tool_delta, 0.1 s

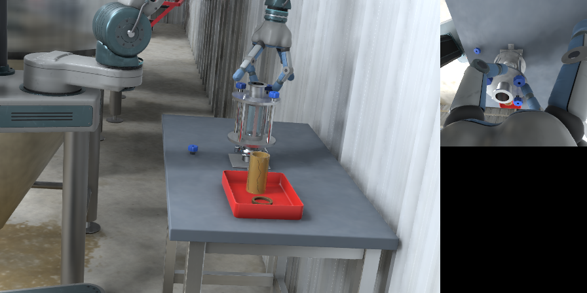R 152 369 1699, -6 99 -9, 78 -1 -63, 46, tips 0 -29 157, 124 0 138, 0 36 159, -124 0 138. Camera 577, 3 31 95, 100 -10 0

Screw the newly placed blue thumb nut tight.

R483502502500500492493t500499500i500500500m500491498r500500500
